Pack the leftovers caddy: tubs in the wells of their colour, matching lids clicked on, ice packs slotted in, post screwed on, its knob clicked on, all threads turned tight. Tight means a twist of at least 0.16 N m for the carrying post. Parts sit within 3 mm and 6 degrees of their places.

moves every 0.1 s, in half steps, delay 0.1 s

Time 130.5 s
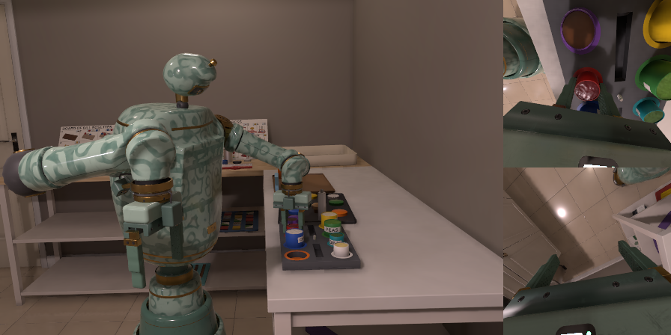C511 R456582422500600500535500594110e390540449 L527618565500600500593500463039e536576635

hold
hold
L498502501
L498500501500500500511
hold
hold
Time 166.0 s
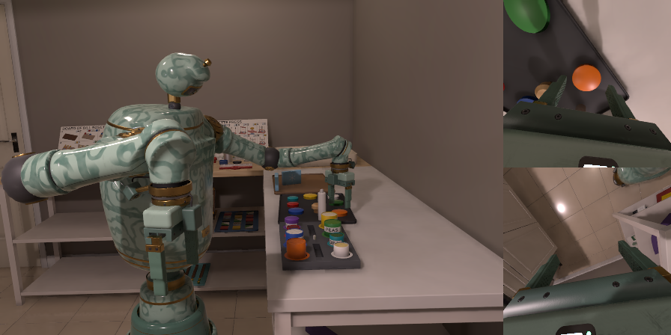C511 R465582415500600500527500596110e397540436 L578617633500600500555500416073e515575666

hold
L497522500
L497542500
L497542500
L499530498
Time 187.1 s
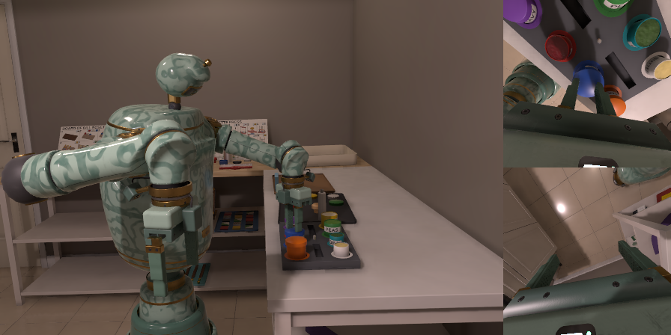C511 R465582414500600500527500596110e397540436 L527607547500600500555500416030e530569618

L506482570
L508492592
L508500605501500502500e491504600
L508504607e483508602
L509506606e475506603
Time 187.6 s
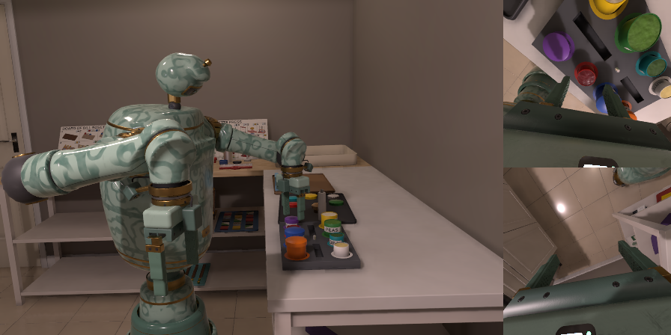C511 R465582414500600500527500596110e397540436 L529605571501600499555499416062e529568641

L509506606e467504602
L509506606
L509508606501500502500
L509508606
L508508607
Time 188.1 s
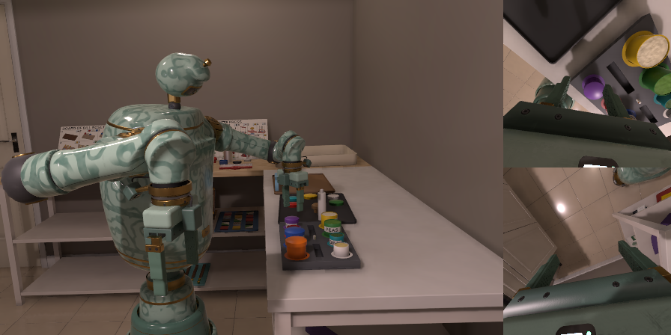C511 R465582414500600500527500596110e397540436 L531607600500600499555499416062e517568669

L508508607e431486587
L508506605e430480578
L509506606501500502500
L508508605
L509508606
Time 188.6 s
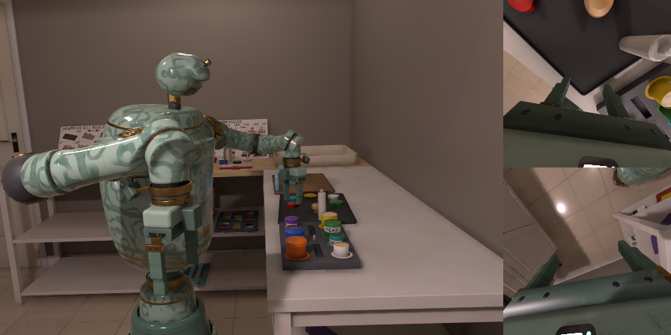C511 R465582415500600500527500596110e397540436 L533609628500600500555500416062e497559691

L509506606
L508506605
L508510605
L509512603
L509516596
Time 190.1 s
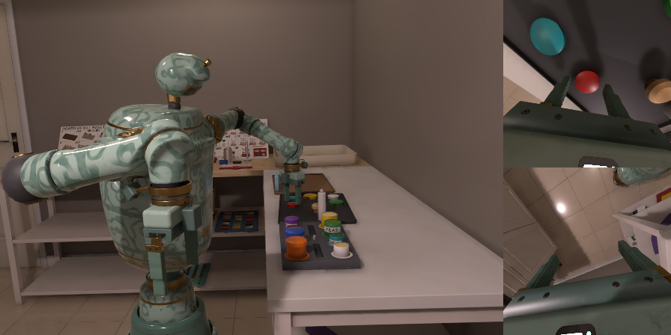C511 R465582415500600500527500596110e397540436 L537623667500600500554500416062e481536700

L500516500
hold
hold
L500502500500500500460
L500502500500500500460
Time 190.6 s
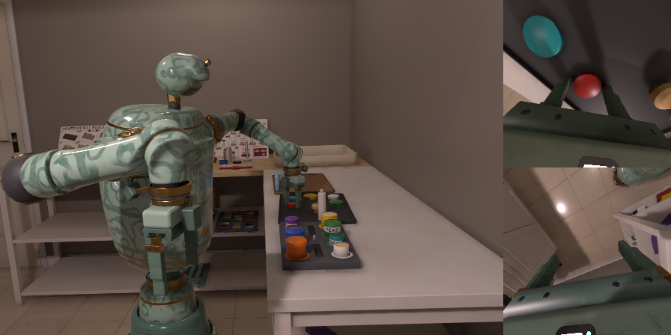C511 R465582414500600500527500596110e397540436 L537625667500600500554500416056e481537700

L498502501500500500460
L498502501500500500490
L498500501500500500490
L498484501500500500490
L498466501
L500454500
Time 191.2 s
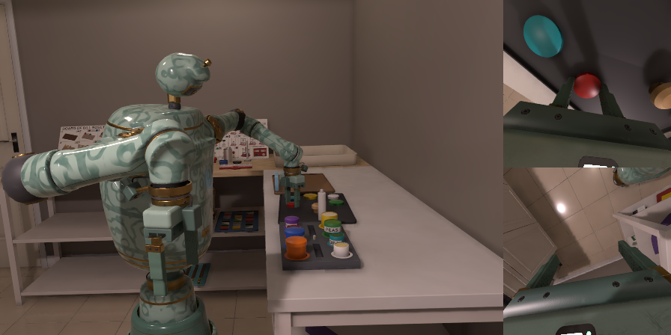C511 R465582415500600500527500596110e397540436 L537623667501600500554500416046e481535700

L500458500
L500474500
hold
hold
hold
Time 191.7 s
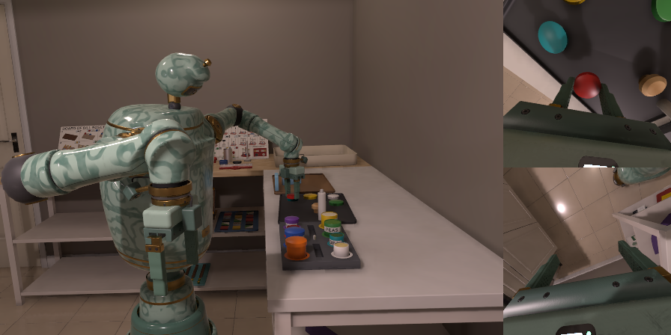C511 R465582415500600500527500596110e397540436 L537616667500600500554500416046e479532700

L498496476
L495492447
L492490421
L491488404
L492488395
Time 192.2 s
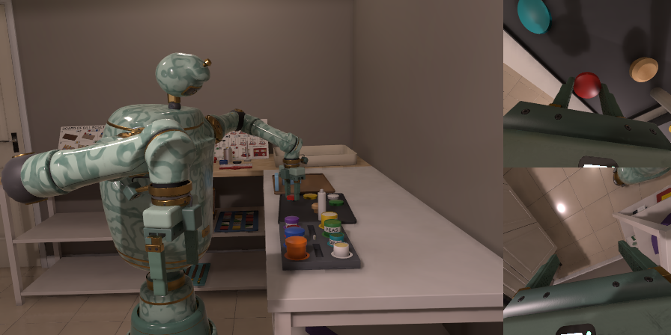C511 R465582414500600500527500596110e397540436 L536614651500600500554500416046e484541699

L491488394e553594470
L491488394e561586458
L490486392e568578444
L488486394
L489486395
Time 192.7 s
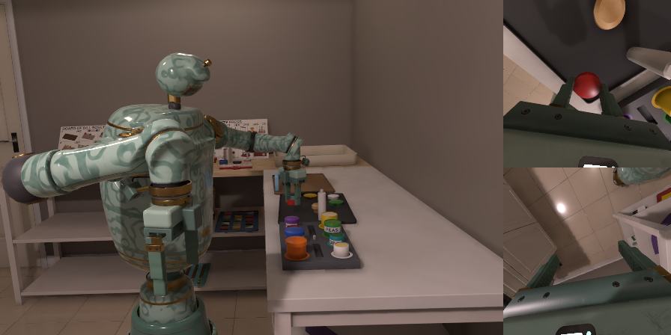C511 R465582415500600500527500596110e397540436 L533610623500600500555500416046e501564687

L491488394
L491488394
L489486395
L489486395
L488488394e556504400
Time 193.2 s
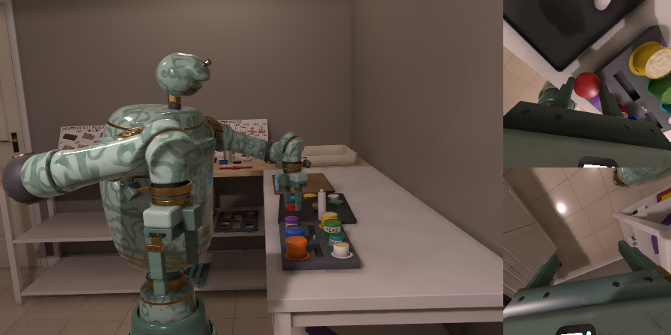C511 R465582415500600500527500596110e397540436 L530607594500600500555500416046e520569663

L489490395e546504398
L488492396e536500398
L490496402e525500404
L492508427499500498500e512510429
L495518455
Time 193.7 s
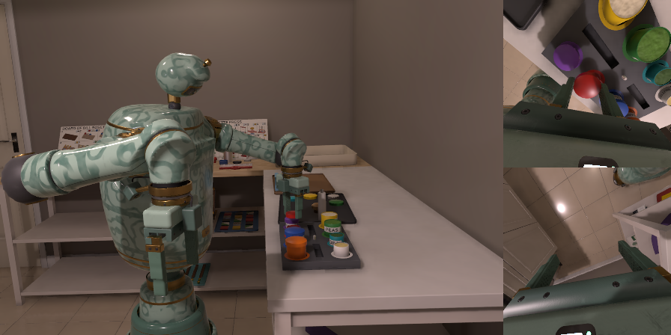C511 R465582414500600500527500596110e397540436 L528606568500600501555501416046e529569638

L496516480
L499508496
L500502500
hold
hold
hold
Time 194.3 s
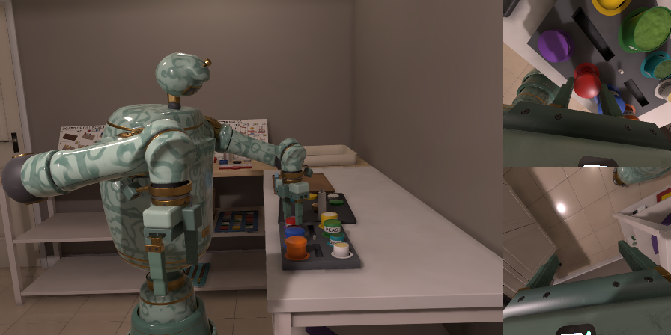C511 R465582414500600500527500596110e397540436 L528609565500600500555500416046e529571635

hold
L498500501
L500500503
L500500503
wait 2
L498510501
L497520503
L497524503
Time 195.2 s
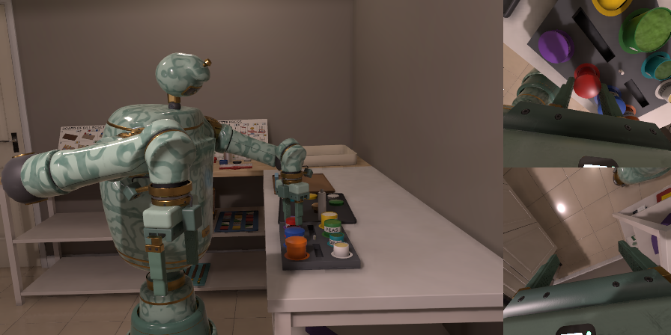C511 R465582414500600500527500596110e397540436 L527611566500600500555500416046e528573636

L500520500
hold
L500502500
hold
hold
L498500501500500500510
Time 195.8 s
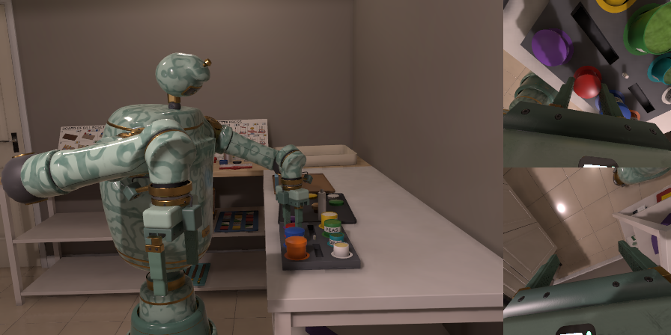C511 R465582414500600500527500596110e397540436 L527614566500600500555500416046e527575636

L498500501500500500509
L498496501
L500486500
L500476500
L500480500
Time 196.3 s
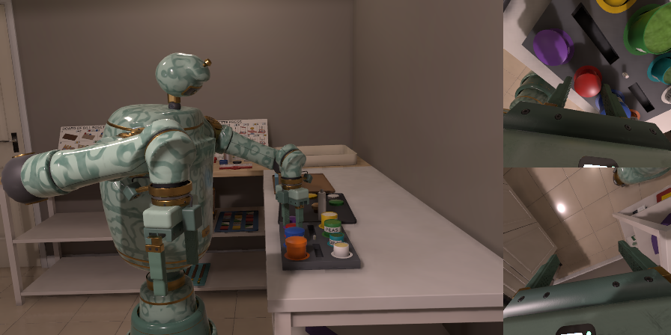C511 R465582414500600500527500596110e397540436 L527612566500600500555500416055e528573636

L500490500
hold
hold
L498500501500500500463
hold
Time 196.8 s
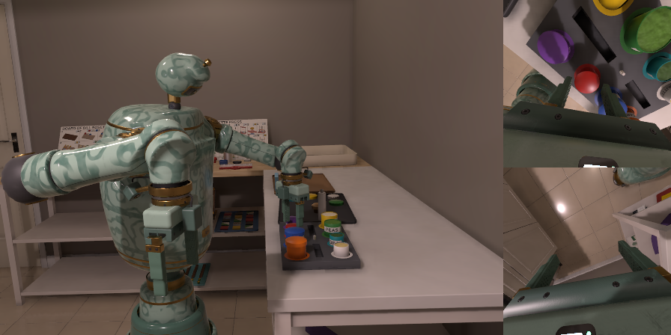C511 R465582414500600500527500596110e397540436 L528610566500600500555500416055e528572636

hold
hold
L500500500
L500508500
L500516500
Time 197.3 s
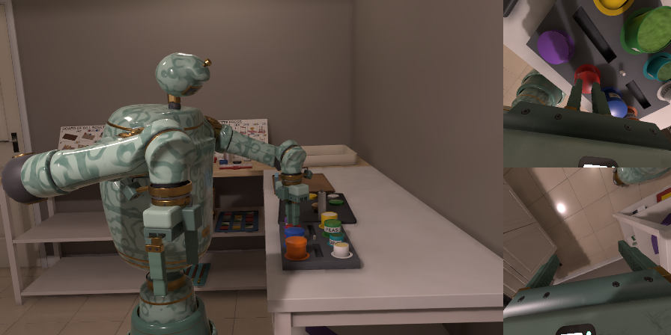C511 R465582414500600500527500596110e397540436 L527611566500600500555500416018e528572636

L498518501
L498520501e490524500
L498524501
L498526501
hold
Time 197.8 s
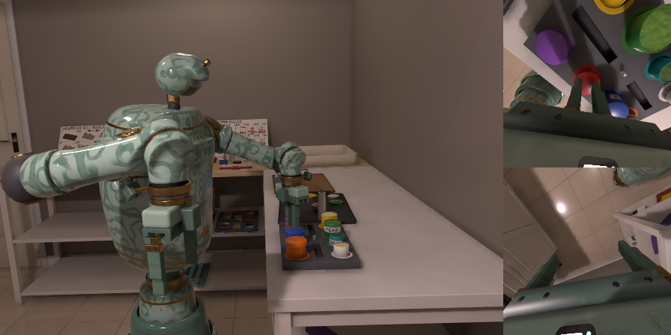C511 R464582415500600500527500596110e397540436 L527612566501600500555499416018e527574636

hold
L498508501
L500490503
L503470510
L509450521500500500540
L522446546500502500540
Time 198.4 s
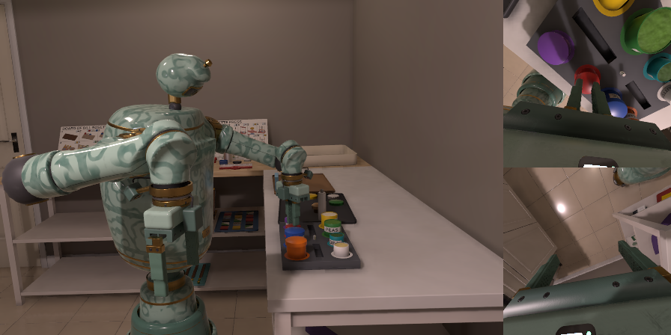C511 R465582414500600500527500596110e397540436 L528608567500600500555500416018e529569638

L537452571500502500540e496468565
L545464587498502501517
L547476593
L549482595501502502500
L550486593
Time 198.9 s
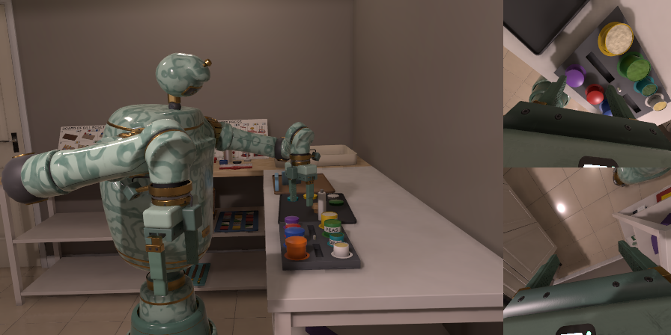C511 R465582415500600500527500596110e397540436 L539598588500600499553499415074e525562658

L550488593e467498563
L549490595502502499500
L549490595
L549488595500502500500
L549488595
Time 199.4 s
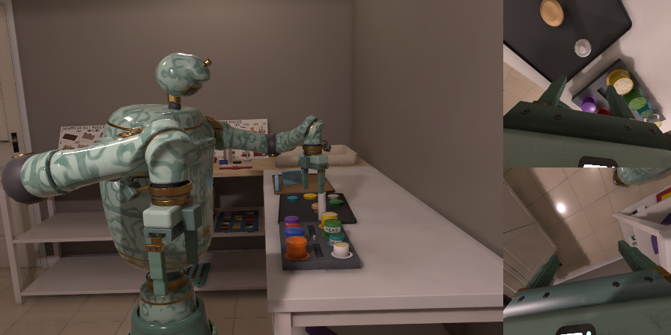C511 R465582415500600500527500596110e397540436 L552594613500600499552500414074e516561674

L550488596502502499500
L549490595e481500521
L549488595502502499500
L549490595
L550492593
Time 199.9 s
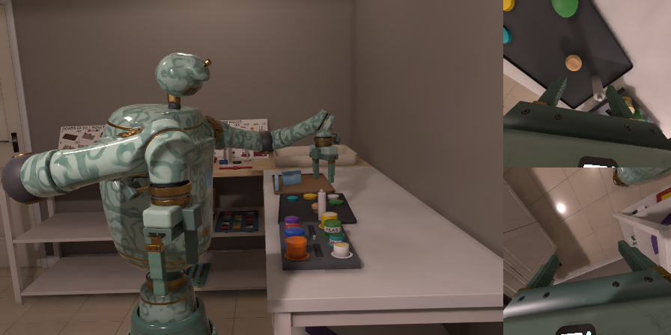C511 R465582414500600500527500596110e397540436 L566591639500600499550500413074e511559680

L550504593502502499500e498496504
L549518592e502502499
L544540583502502499500
L537564568
L525584547502502499500
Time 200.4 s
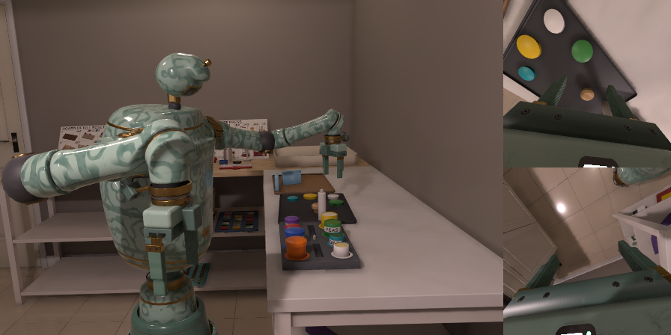C511 R465582415500600500527500596110e397540436 L578597663499600499548500412074e511563678

L516592529
L507580512
L503558503
L502532499
L500514497
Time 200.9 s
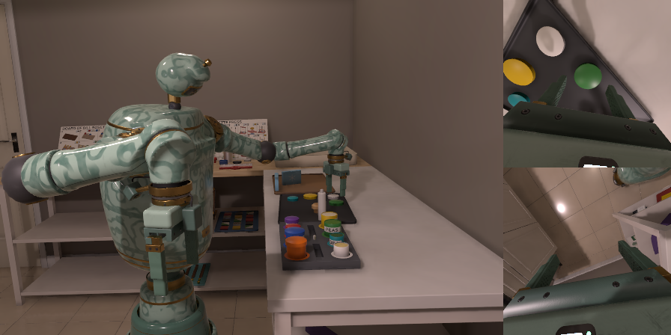C511 R465582415500600500527500596110e397540436 L581617669499600500548500412074e510571676

hold
hold
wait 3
L499500498
hold
hold
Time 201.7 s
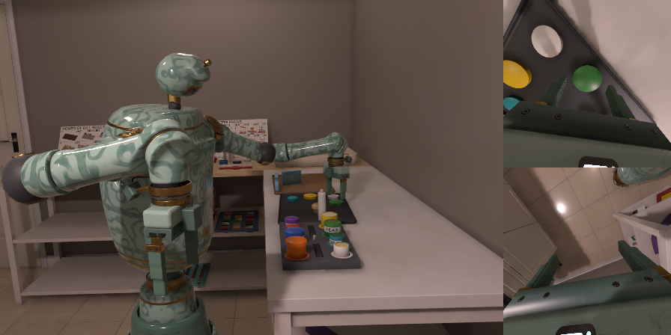C511 R465582415500600500527500596110e397540436 L581618668500600500548500412074e510571676

hold
L500518500500502500500
L499534498
L499534498
L498524501
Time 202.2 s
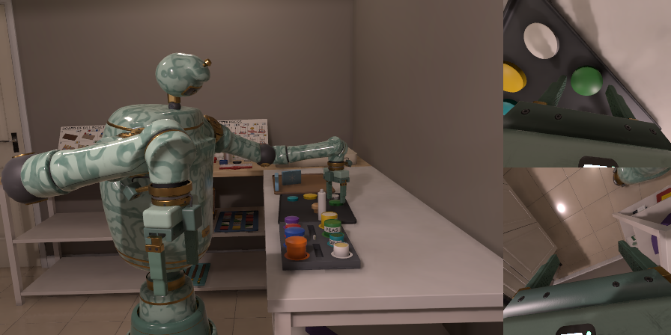C511 R465582415500600500527500596110e397540436 L581623668500600500547500412074e510573675

L498514501
hold
hold
L499498498500500500460
L500498500500500500460
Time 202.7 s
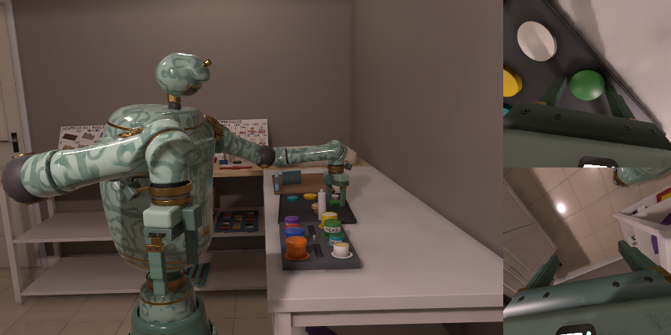C511 R465582415500600500527500596110e397540436 L581625668500600500547500412065e509574674

L500498500500500500460
L500498500500500500490
L500496500500500500490
L500482500500500500490
L498464501
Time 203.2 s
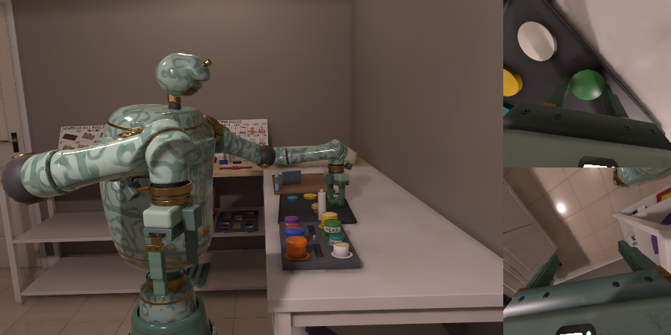C511 R465582415500600500527500596110e397540436 L581623668500600500547500412057e510573675

L498456501
L498458501
L500474500
hold
hold
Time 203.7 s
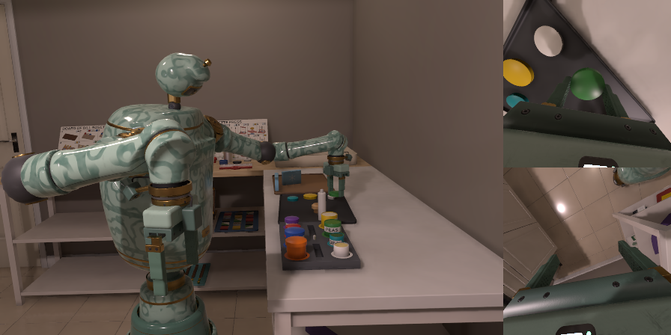C511 R465582414500600500527500596110e397540436 L581615668500600500547500412057e510570676

hold
L499474498
L496446493
L494424477
L489416458
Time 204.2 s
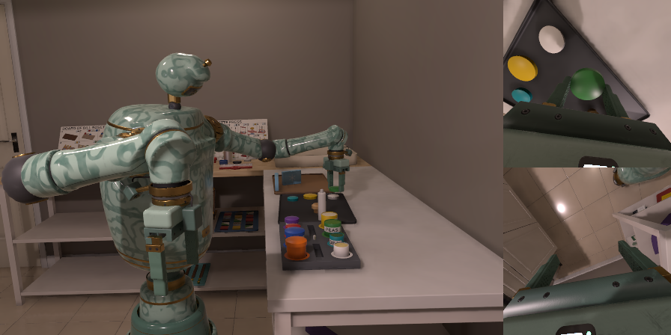C511 R465582415500600500527500596110e397540436 L581606666500600500547500412057e511566677

L484426436500500500500
L480444418
L478464404
L476480398
L475490394
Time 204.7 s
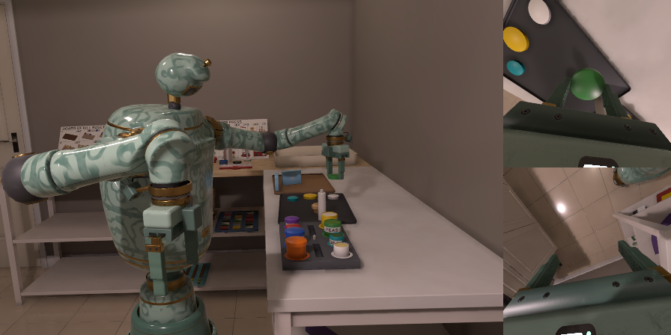C511 R465582414500600500527500596110e397540436 L576592644501600501547500412057e515560675

L474494392
L474496392e528504462
L475496394e529504456
L475498397e530500452
L475496397
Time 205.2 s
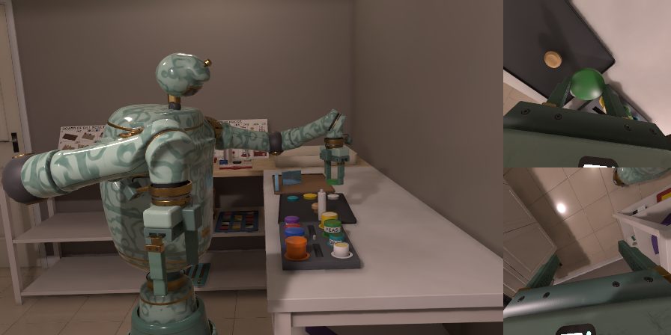C511 R465582414500600500527500596110e397540436 L569591615500600501547500412057e523559665

L475496397
L477496395
L475496397
L475498397e523500427
L475506397499500498500e519508422
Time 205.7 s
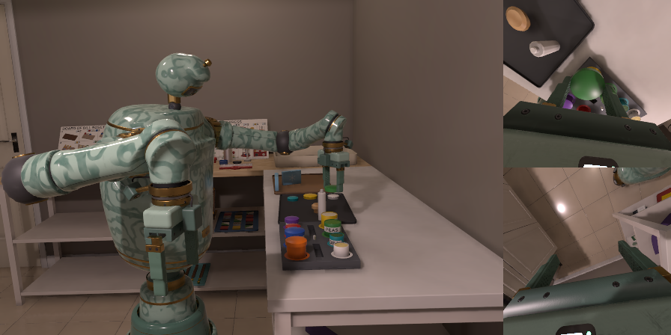C511 R465582414500600500527500596110e397540436 L563591587500600500547501412057e530557647

L478516400e514514422
L479534408
L482552424
L488556453
L495548481
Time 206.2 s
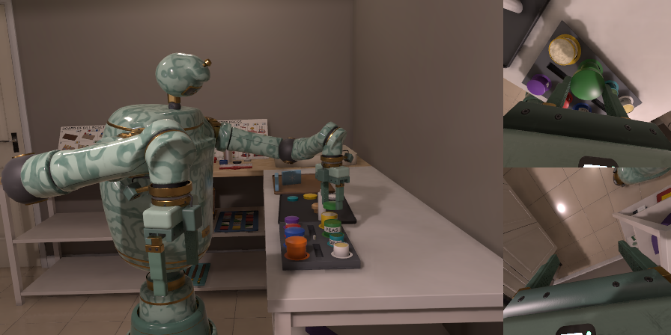C511 R465582414500600500527500596110e397540436 L558601565500600501547501412057e532564629

L499530498
L498514501
hold
hold
hold
hold
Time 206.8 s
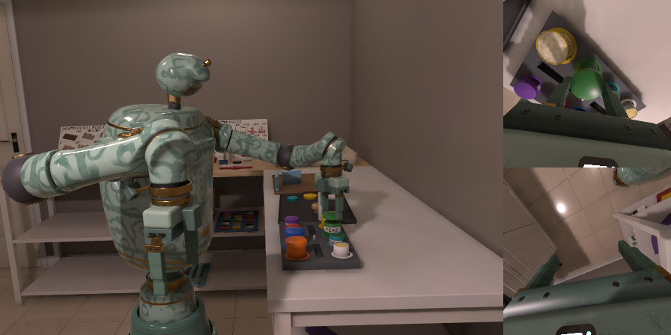C511 R465582414500600500527500596110e397540436 L558605564500600500547500412057e531568629

hold
hold
L500498503
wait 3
L500510500
L500520500
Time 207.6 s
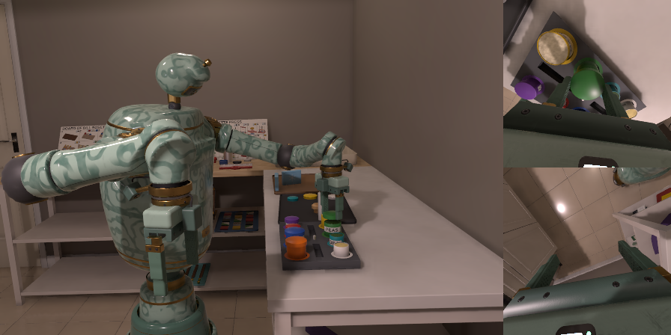C511 R465582414500600500527500596110e397540436 L558606564500600500547500412057e530568629

L498522501
L498518501
L500510500
L500502500
hold
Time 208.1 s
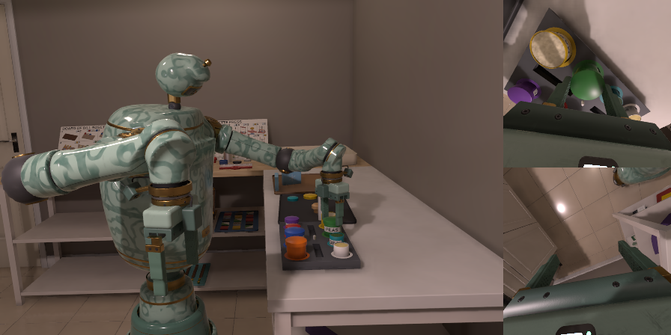C511 R465582414500600500527500596110e397540436 L558610564500600500547500412057e529571629

L498500501
L498500501500500500510
L500500500500500500509
L500498500
L500486500
L500478503
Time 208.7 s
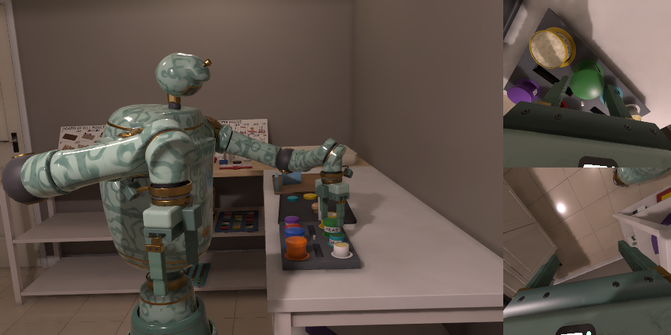C511 R465582414500600500527500596110e397540436 L558610564500600500547500412066e530570629

L500482503
L500490500
L500496500
hold
L498500501500500500463
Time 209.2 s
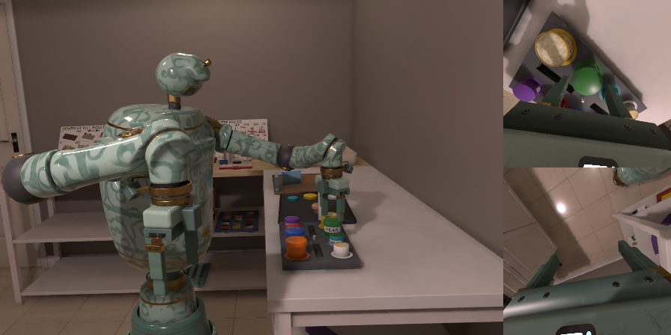C511 R465582414500600500527500596110e397540436 L558607565500600500547500412066e530568629

hold
L500498500
Le497506497
L500500500
L498508501
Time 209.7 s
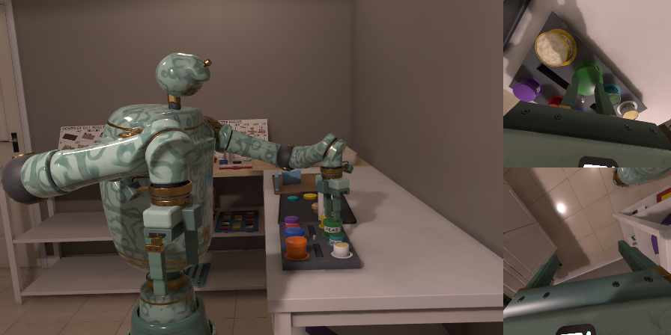C511 R465582414500600500527500596110e397540436 L558607564500600500547500412029e530569629

L498516501
L500518500
L500518500
L500522500
L500524500
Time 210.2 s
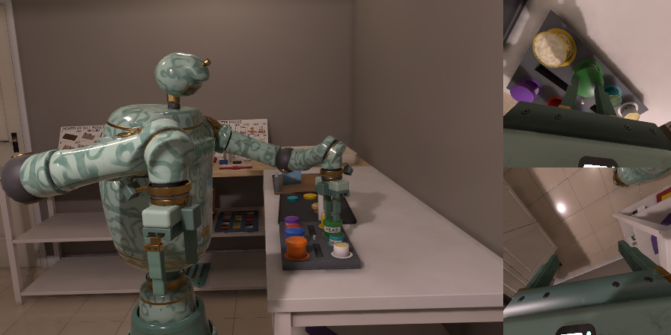C511 R464581415500600500527500596110e397540436 L558608565501600500547500412029e529571628

L498524501
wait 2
L498508501
L500490503
L498468507
L495446517500498500532
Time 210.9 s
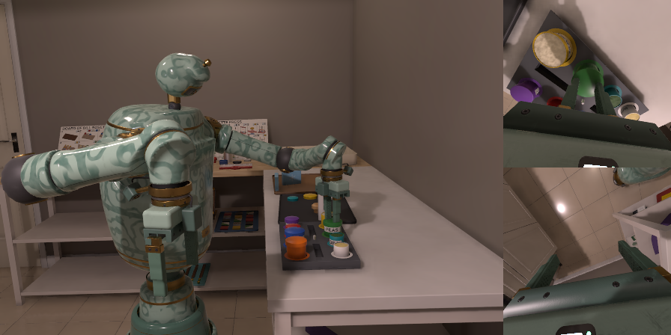C511 R465582414500600500527500596110e397540436 L558607565500600500547500412029e530568629

L491440543500496500500
L490444570
L486458591498496501500
L485474602e481486593
L483486606501496502500e471496594
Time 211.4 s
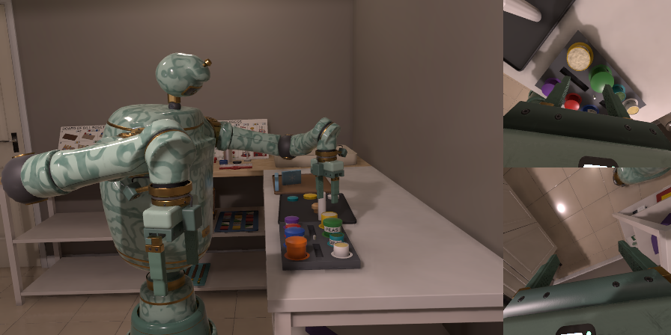C511 R465582414500600500527500596110e397540436 L555594581501600499550499413061e530559649

L483496606501496502500
L483500606501496502500
L483500606501496502500
L483498606501496502500
L483500606500496503500
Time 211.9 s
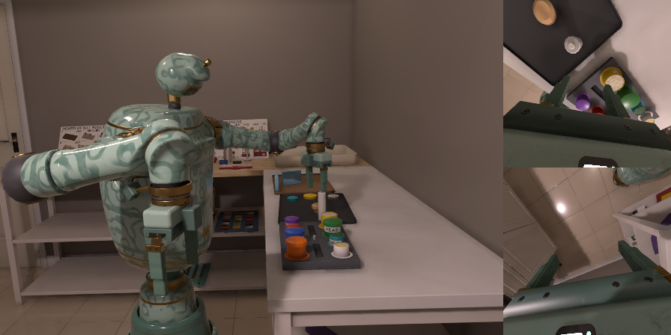C511 R465582415500600500527500596110e397540436 L551593609501600500553499415061e517558673

L485500608
L485500608501496502500
L482500608
L482500605501496502500
L483500606501496502500
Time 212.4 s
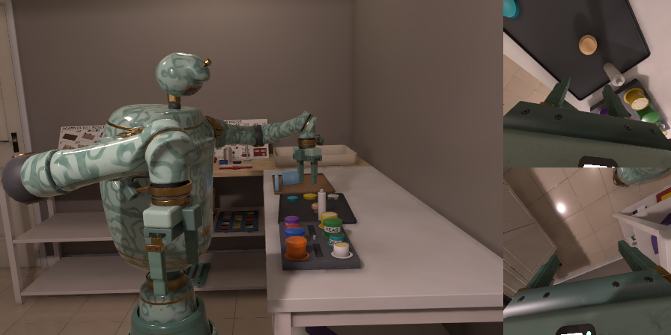C511 R465582415500600500527500596110e397540436 L547593638500600500555500417061e497551692

L483500606500496500500
L483500606500496500500
L484500604500496500500
L484506604500496500500
L484516604500496500500
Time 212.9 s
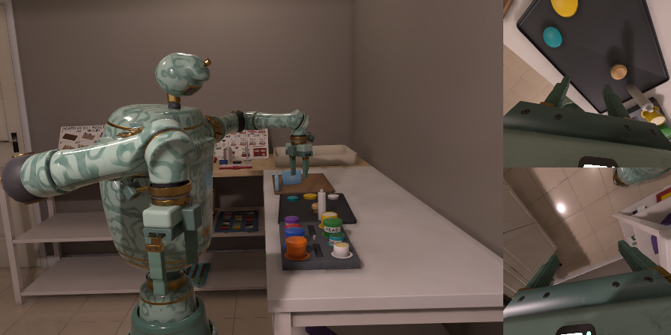C511 R465582415500600500527500596110e397540436 L543593666500600500558500419061e477534701

L486534597500496500500
L487552585
L488572564501496502500
L491582543
L496574521502498499500
